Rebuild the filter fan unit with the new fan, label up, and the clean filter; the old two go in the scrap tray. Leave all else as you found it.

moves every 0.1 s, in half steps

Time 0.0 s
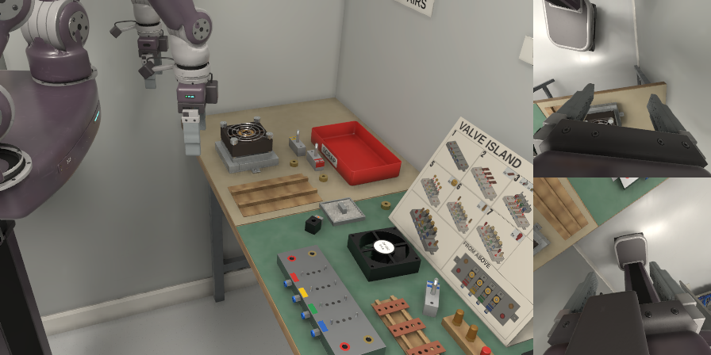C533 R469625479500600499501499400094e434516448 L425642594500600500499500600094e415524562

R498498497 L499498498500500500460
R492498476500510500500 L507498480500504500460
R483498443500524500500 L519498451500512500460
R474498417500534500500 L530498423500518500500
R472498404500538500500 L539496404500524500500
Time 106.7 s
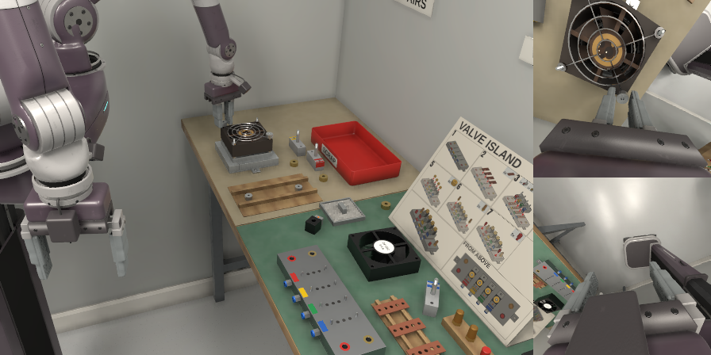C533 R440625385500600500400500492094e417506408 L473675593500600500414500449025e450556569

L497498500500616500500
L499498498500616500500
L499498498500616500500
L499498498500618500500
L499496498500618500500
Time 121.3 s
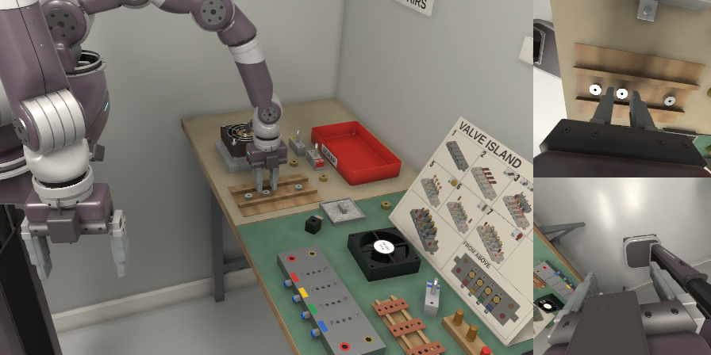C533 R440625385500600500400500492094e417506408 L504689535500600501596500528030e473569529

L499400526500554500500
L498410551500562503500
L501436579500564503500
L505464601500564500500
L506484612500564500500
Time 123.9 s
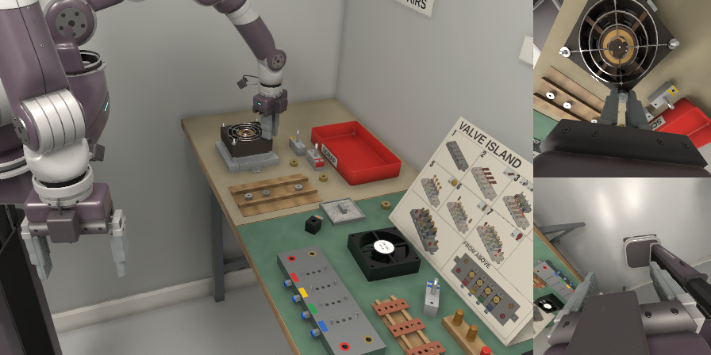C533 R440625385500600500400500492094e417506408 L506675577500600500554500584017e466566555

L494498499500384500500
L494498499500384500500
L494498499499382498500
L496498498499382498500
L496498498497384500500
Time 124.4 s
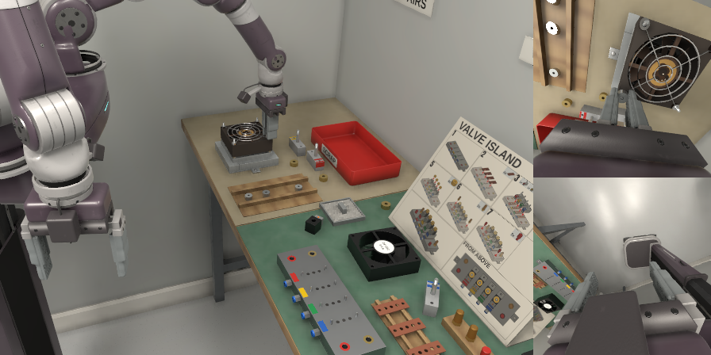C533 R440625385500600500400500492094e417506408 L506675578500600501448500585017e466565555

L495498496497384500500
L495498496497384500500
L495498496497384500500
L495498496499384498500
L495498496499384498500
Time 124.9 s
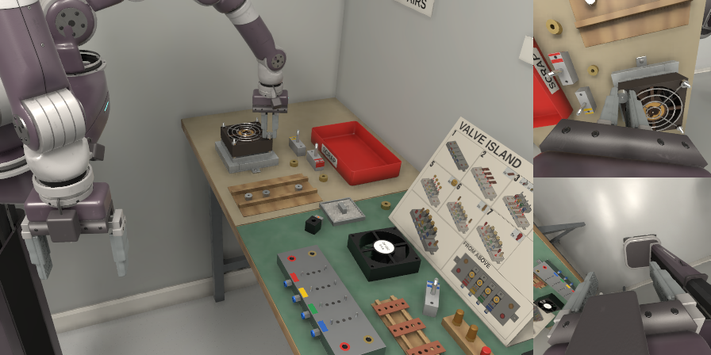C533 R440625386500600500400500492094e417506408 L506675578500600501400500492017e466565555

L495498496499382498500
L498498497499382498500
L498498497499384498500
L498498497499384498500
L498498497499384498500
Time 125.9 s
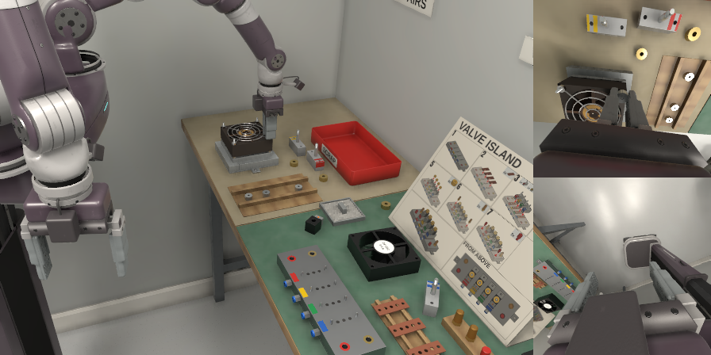C533 R440625385500600500400500492094e417506408 L506675577500600500527500404017e466565555

hold
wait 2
L499498498500550500510
L499498498500600500509
L497498500500616500500
L497498500500616500500
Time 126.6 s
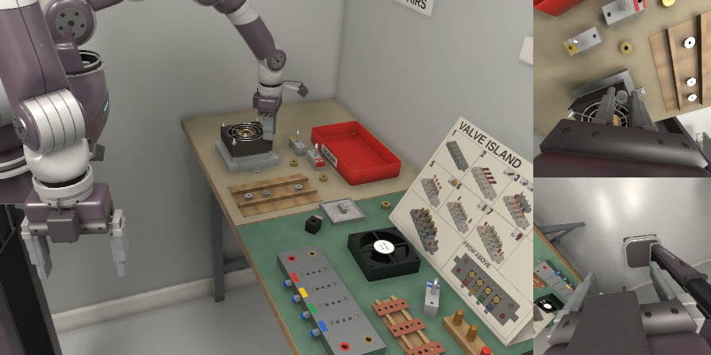C533 R440625385500600500400500492094e417506408 L506675577500600500468500405026e466565555

L497498500500616500500
L497498500500616500500
L497498500500618500500
L499498498500616500500
L499498498501616502500
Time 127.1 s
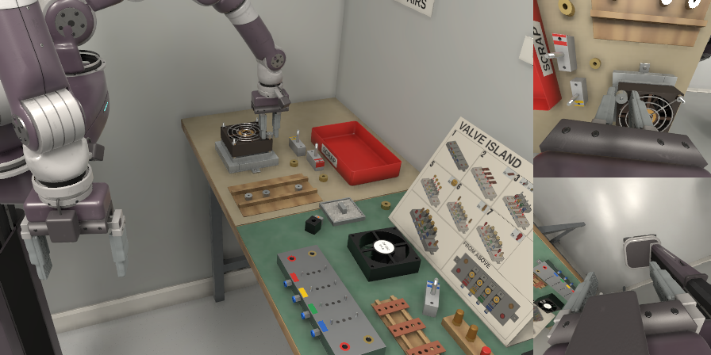C533 R440625385500600500400500492094e417506408 L506675577500600500401500487026e466566555

L499498498501616502500
L497498500500616500500
L497498500500618500500
L498498501500616500500
L500498500500616500500
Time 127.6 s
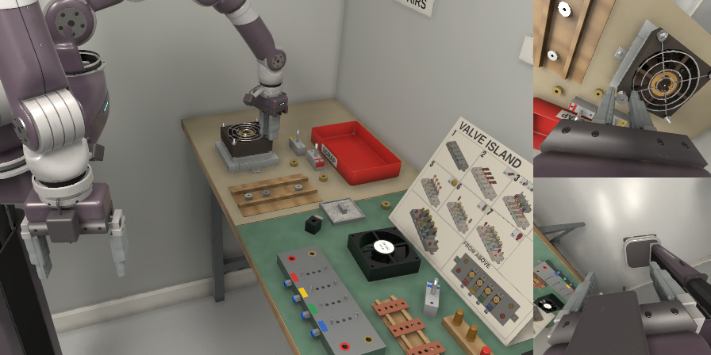C533 R440625385500600500400500492094e417506408 L506675577500600500445500583026e466566555

L499498498500616500500
L499498498502618499500
L497498500502618499500
L497498500500616500500
L497498500501616502500
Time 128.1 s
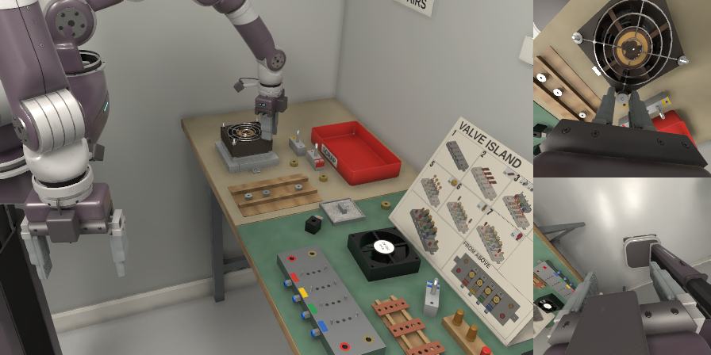C533 R440625385500600500400500492094e417506408 L506675577500600500551500586026e466566555

L497498500501616502500
L499498498500616500500
L500498500500616500500
L498496501502616499500
L497496500502616499500
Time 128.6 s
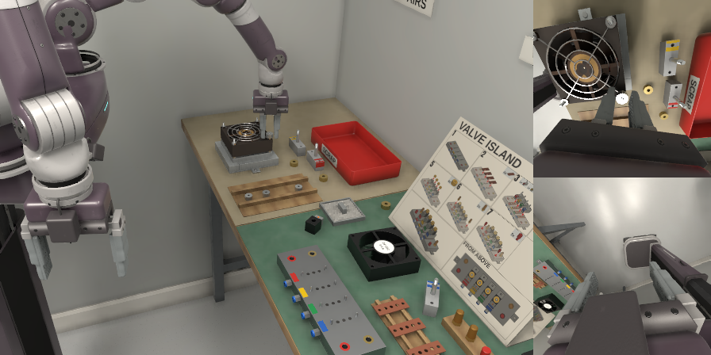C533 R440625385500600500400500492094e417506408 L506675577500600500600500492026e466566555

L499498498500616500500
L499498498500600500473
L497498500500518500500
L497498500500430500500
L497498500500390500500
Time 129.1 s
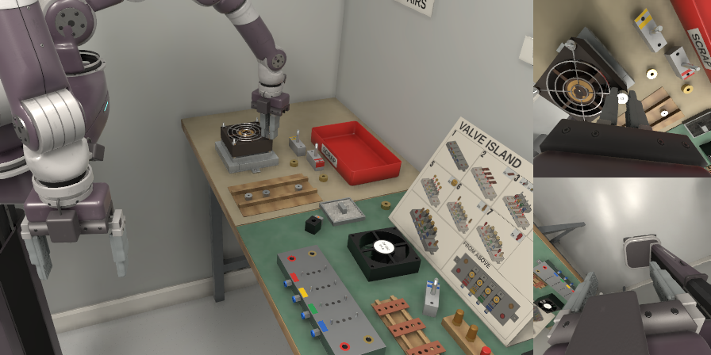C533 R440625385500600500400500492094e417506408 L506675577500600500590500456018e466566555

L497498500500384500500
L497498500499384498500
L497498500499382498500
L497498500500382500500
L497498500500384500500
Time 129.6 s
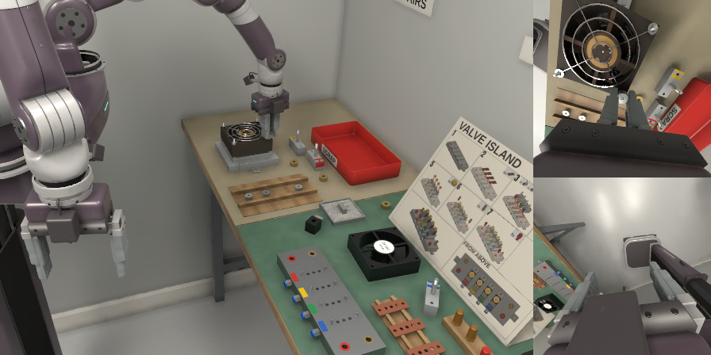C533 R440625385500600500400500492094e417506408 L506675577500600500579500562018e466566555

L499498498500384500500
L499498498500384500500
L497498500499384498500
L497498500499384498500
L497498500499382498500
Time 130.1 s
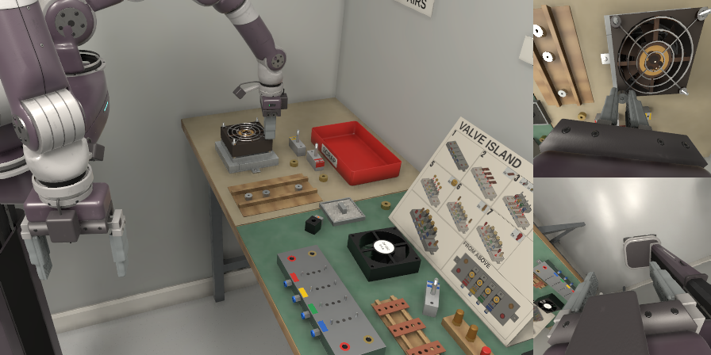C533 R440625385500600500400500492094e417506408 L506675577500600500479500598017e466566555

L497498500500384500500
L497498500500384500500
L497498500499382498500
L497498500499382498500
L497498500499384498500
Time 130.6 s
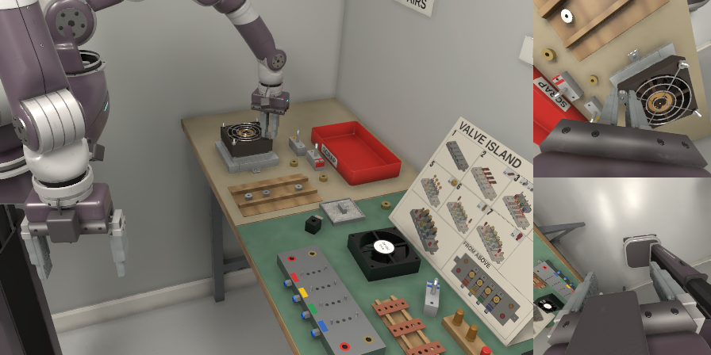C533 R440625385500600500400500492094e417506408 L506675577500600500403500524017e466566555

L497498500499384498500
L497498500499384498500
L497498500499384498500
L497498500499382498500
L497498500500382500500
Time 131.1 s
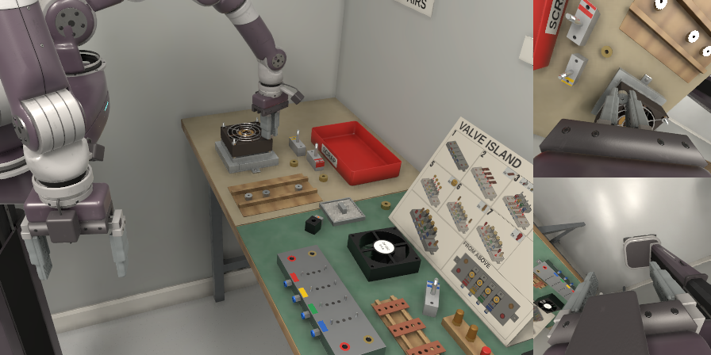C533 R440625385500600500400500492094e417506408 L506675577500600500436500423017e466566555

L497498500500384500500
L497498500500384500500
L497498500500392500500
L497498500500434500500
L497498500500476500500
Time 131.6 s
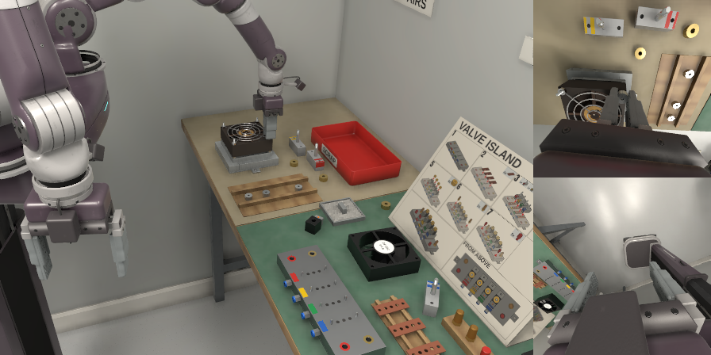C533 R440625385500600500400500492094e417506408 L506675577500600500525500403017e466566555

hold
hold
L497498500500550500510
L497498500500600500508
L497498500500616500500
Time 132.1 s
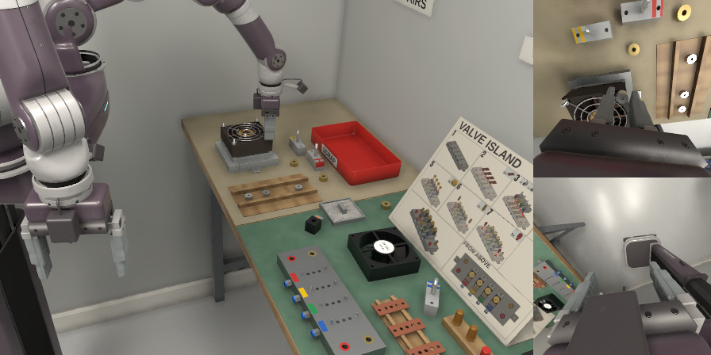C533 R440625385500600500400500492094e417506408 L506675577500600500490500401025e466566555

L499498498500616500500
L499498498500616500500
L499498498500616500500
L500498500500616500500
L498498501500618500500
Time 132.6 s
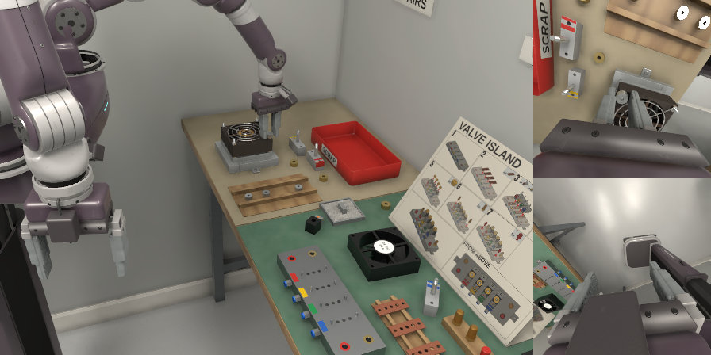C533 R440625385500600500400500492094e417506408 L506675577500600500406500465025e466566555

L497498500500616500500
L497496500500616500500
L499496498500618500500
L499498498500616500500
L499500498502616499500
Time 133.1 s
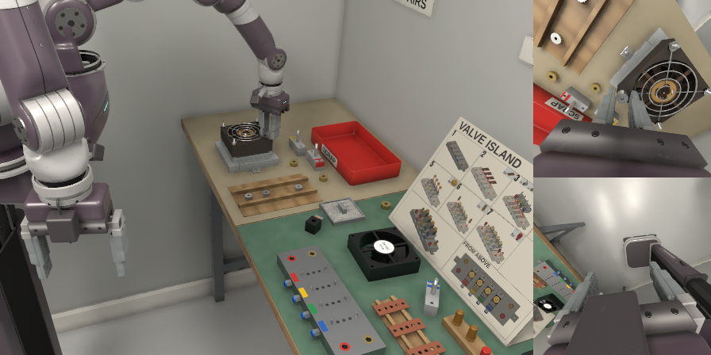C533 R440625385500600500400500492094e417506408 L506675577500600500428500569025e466566555

L497498500502616499500
L497498500500616500500
L497498500501616502500
L497498500501618502500
L499498498500616500500
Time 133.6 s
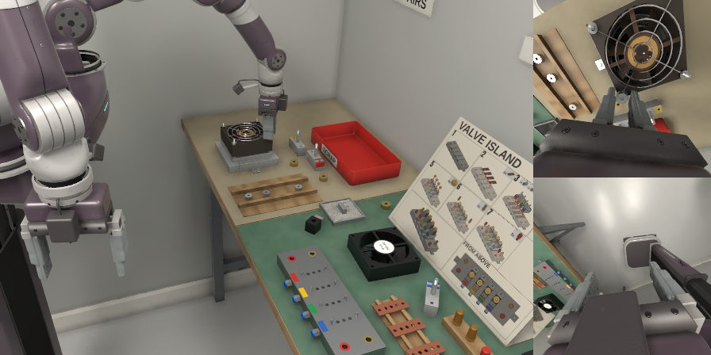C533 R440625385500600500400500492094e417506408 L506675577500600500530500595025e466566555

L499498498500616500500
L497498500502616499500
L497498500502616499500
L497498500500616500500
L499498498501618502500
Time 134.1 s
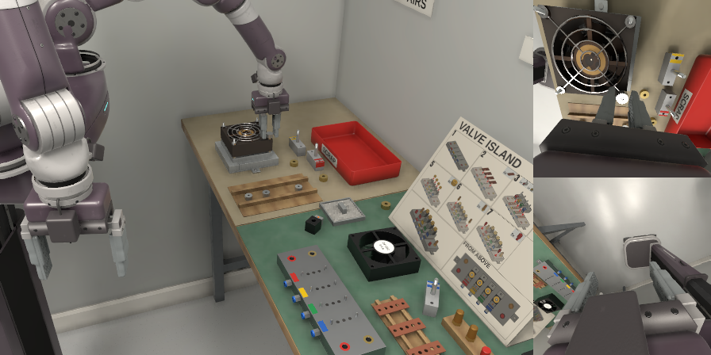C533 R440625385500600500400500492094e417506408 L506675577500600500599500515025e466566555

L499498498500616500500
L499498498500616500500
L498498501502600499474
L497498500502518499500
L497496500500430500500
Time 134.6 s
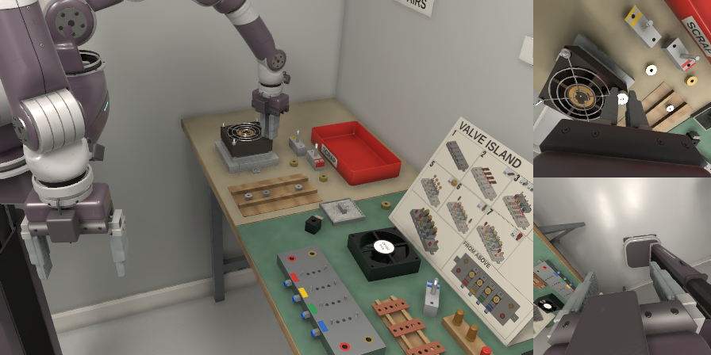C533 R440625385500600500400500492094e417506408 L506675577500600500580500440018e466566555

L497496500500390500500
L497496500499382498500
L499496498499384498500
L499496498500384500500
L499496498500382500500
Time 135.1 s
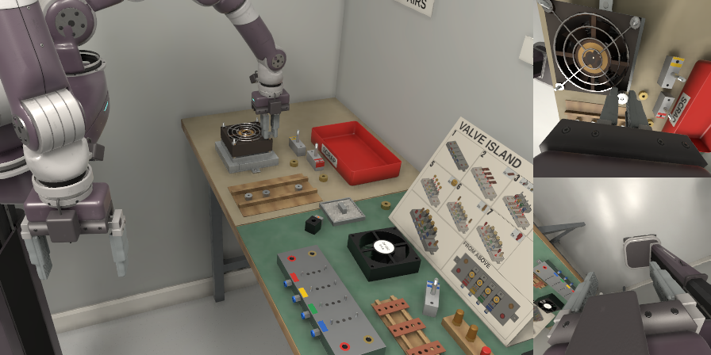C533 R440625385500600500400500492094e417506408 L506675577500600500590500543017e466566555

L499496498499384498500
L499496498499384498500
L497496500499382498500
L497496500500382500500
L497496500500384500500
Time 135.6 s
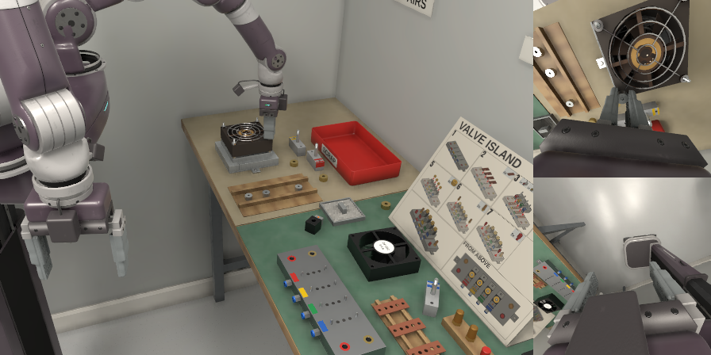C533 R440625385500600500400500492094e417506408 L506675577500600500501500600017e466566555

L499496498499386498500
L499496498499384498500
L499496498499382498500
L497496500499384498500
L497496500499384498500
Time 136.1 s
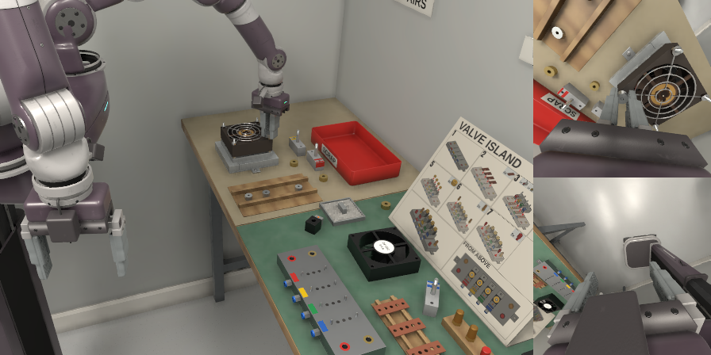C533 R440625385500600500400500492094e417506408 L506675577500600500411500545017e466566555

L497496500499384498500
L497496500499382498500
L497496500499382498500
L497496500499384498500
L497496500500384500500
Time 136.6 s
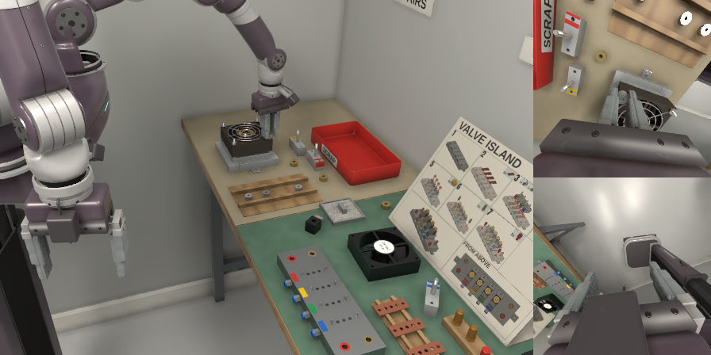C533 R440625385500600500400500492094e417506408 L506675577500600500420500440017e466566555

L497496500500384500500
L497496500500382500500
L497496500500382500500
L497496500500392500500
L497496500500434500500
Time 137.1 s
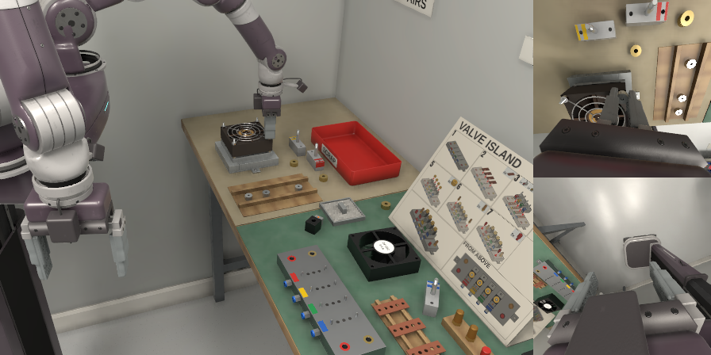C533 R440625385500600500400500492094e417506408 L506675577500600500517500401017e466566555

hold
L497496500500496500500
hold
hold
L497496500500550500510
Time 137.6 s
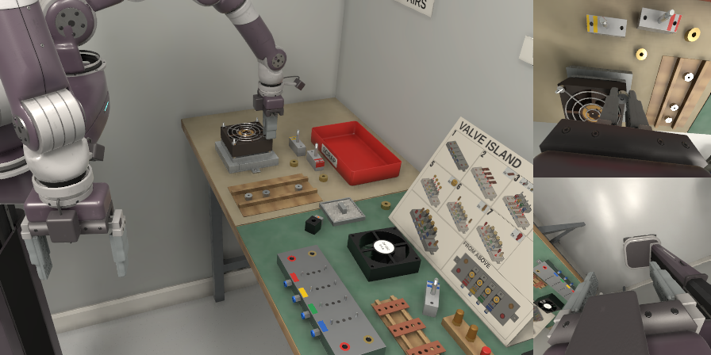C533 R440625385500600500400500492094e417506408 L506675577500600500527500404017e466566555

L497496500500600500508
L497496500500616500500
L497496500500616500500
L497496500500616500500
L499500498500616500500
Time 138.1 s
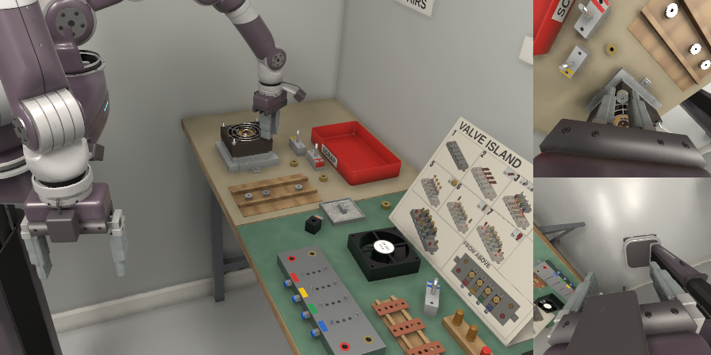C533 R440625385500600500400500492094e417506408 L506674578500600500431500428025e466565555

L499500498500618500500
L499498498500618500500
L497498500500616500500
L497498500500616500500
L497498500500616500500
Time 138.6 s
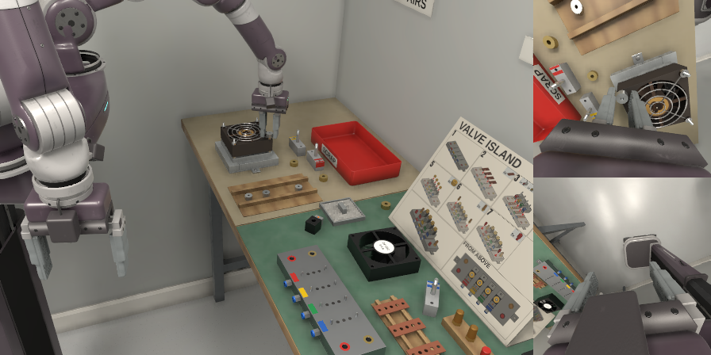C533 R440625385500600500400500492094e417506408 L506675577500600500405500531025e466566555

L499498498502616499500
L499498498502616499500
L497498500501616502500
L497496500501616502500
L499496498500616500500
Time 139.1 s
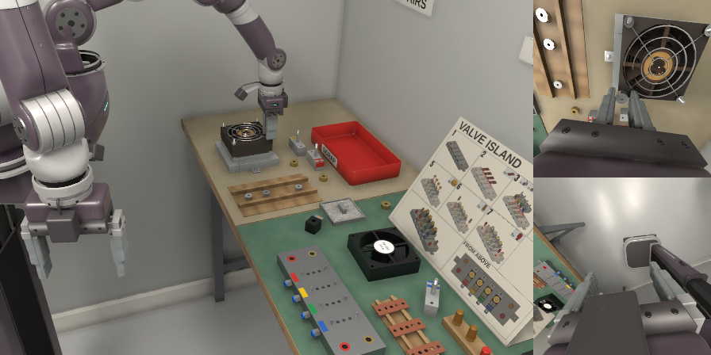C533 R440625385500600500400500492094e417506408 L506675577500600500486500599025e466565555

L499498498500616500500
L497498500500618500500
L497498500502618499500
L497498500502616499500
L499498498501616502500
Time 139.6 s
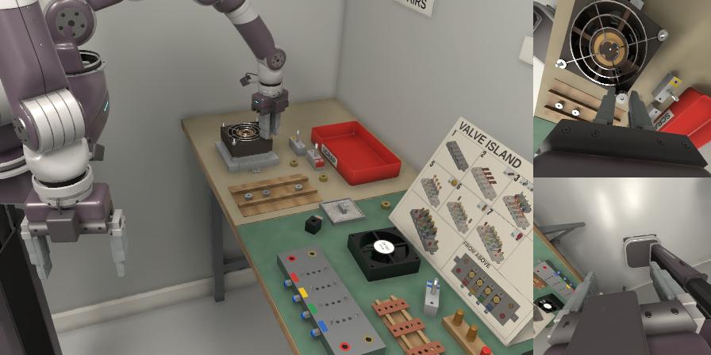C533 R440625385500600500400500492094e417506408 L506675577500600500583500556025e466565555

L499498498501616502500
L497498500500616500500
L497498500500616500500
L497498500502616499500
L499498498502600499474
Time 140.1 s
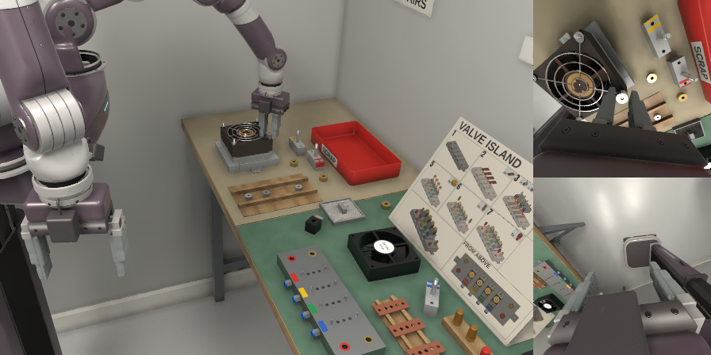C533 R440625385500600500400500492094e417506408 L506675577500600500587500450025e466565555

L499498498500518500500
L498498501500430500500
L498498501499390498500
L498498501499382498500
L498498501500382500500
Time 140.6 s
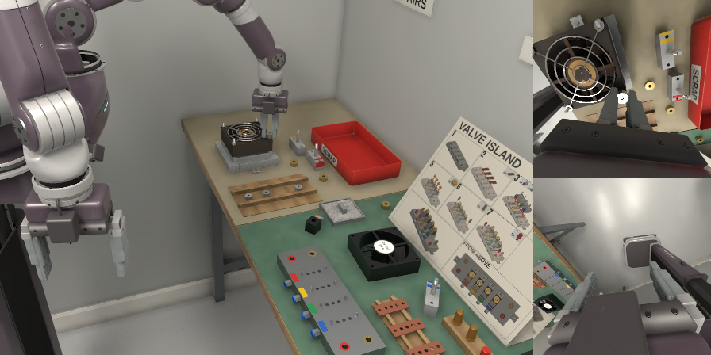C533 R440625385500600500400500492094e417506408 L506675577500600500600500500019e466565555

L497498500500384500500
L497498500499384498500
L497498500499384498500
L497498500500384500500
L497498500500384500500
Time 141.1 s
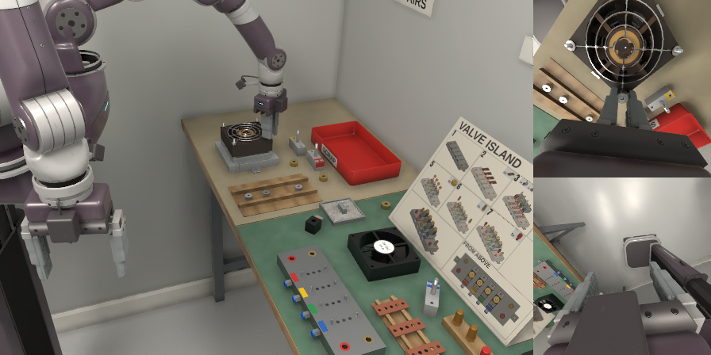C533 R440625385500600500400500492094e417506408 L506675577500600500544500590019e466565555

L497498500499384498500
L497498500499384498500
L497498500500384500500
L497498500500384500500
L497498500499382498500
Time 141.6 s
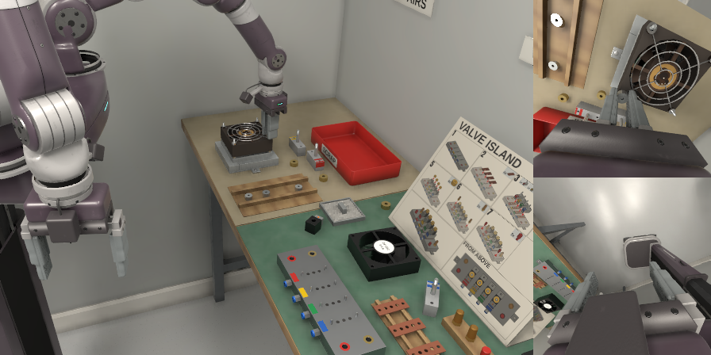C533 R440625385500600500400500492094e417506408 L506675577500600501439500579019e466565555

L497498500499384498500
L497498500499384498500
L497498500499382498500
L499498498499384498500
L499498498499384498500
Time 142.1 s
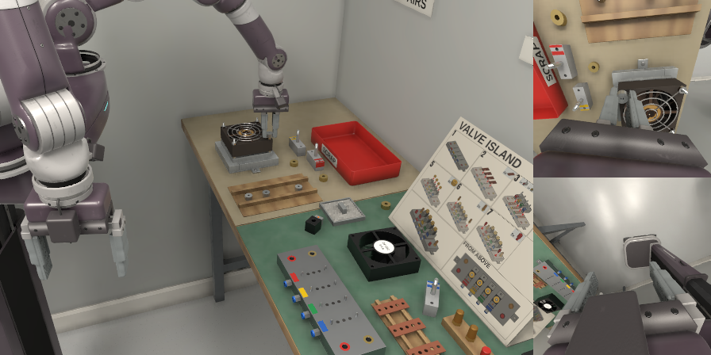C533 R440625385500600500400500492094e417506408 L506675577500600500402500480019e466566555

L499498498499384498500
L499498498499384498500
L499498498500384497500
L499498498500384497500
L499498498500382500500
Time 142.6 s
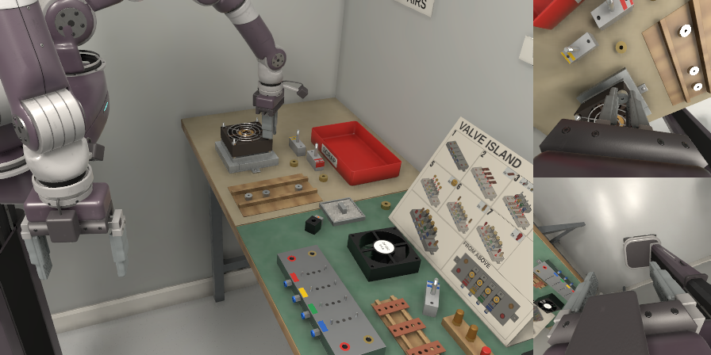C533 R440625385500600500400500492094e417506408 L506675577500600500475500403019e466565555

L499498498500392500500
L499498498500434500500
L499498498500476500500
hold
hold
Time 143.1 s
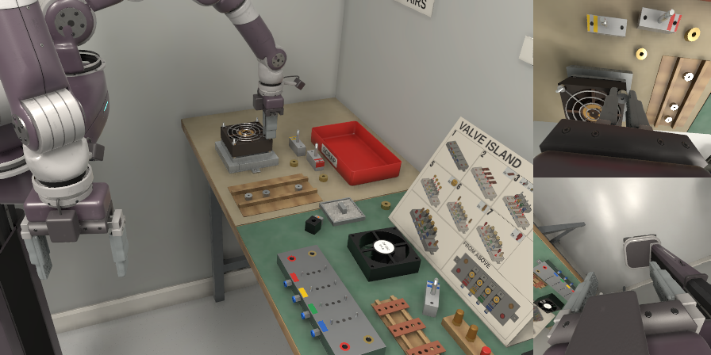C533 R440625385500600500400500492094e417506408 L506675577500600500527500404019e466566555

L499498498500550500510
L499498498500600500507
L497498500500616500500
L497498500500616500500
L497496500500616500500
